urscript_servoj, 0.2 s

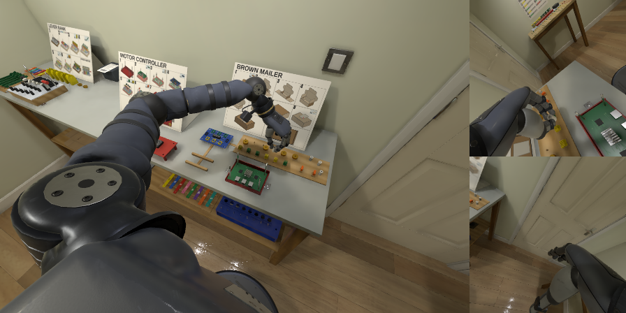R joints -8 65 54 127 79 -105 16, 357 -452 331, 0 0 -100, 100 0 0, 96, tips 15 -12 123, 21 106 124, 4 106 125, -13 107 122, -28 104 102. L joints 67 51 -71 87 104 -65 -52, 553 210 135, 1 0 -100, -20 98 0, 3, tips 16 -38 124, 24 -57 125, 7 -55 125, -10 -42 56, -22 -42 51. Torso joints 735. Base. Head 38 50. Camera 110 48 621, 50 40 -77, 62 -78 0
servoj([-0.1428, 1.1291, 0.9403, 2.2120, 1.3811, -1.8316, 0.2777]) # right
rq_move(0) # right
set_thumb([0.015, -0.012, 0.123]) # right
set_index([0.021, 0.106, 0.124]) # right
set_middle([0.004, 0.106, 0.125]) # right
set_ring([-0.013, 0.107, 0.122]) # right
set_little([-0.028, 0.104, 0.102]) # right
servoj([1.1698, 0.8940, -1.2385, 1.5195, 1.8115, -1.1275, -0.9019]) # left
rq_move(246) # left
set_thumb([0.016, -0.038, 0.124]) # left
set_index([0.024, -0.057, 0.125]) # left
set_middle([0.007, -0.055, 0.125]) # left
set_ring([-0.010, -0.042, 0.056]) # left
set_little([-0.022, -0.042, 0.051]) # left
set_torso([0.735])
set_base([0.000, 0.000, 0.0000])
set_head([0.6698, 0.8802])

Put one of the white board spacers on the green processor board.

servoj([1.1216, 1.0078, -1.1977, 1.5599, 1.8912, -1.1982, -1.0716]) # left
rq_move(255) # left
set_thumb([0.016, -0.048, 0.120]) # left
set_index([0.023, -0.051, 0.123]) # left
set_middle([0.006, -0.050, 0.123]) # left
set_ring([-0.010, -0.042, 0.057]) # left
set_little([-0.021, -0.041, 0.052]) # left
set_base([0.000, 0.000, 0.0004])
set_head([0.6670, 0.8802])
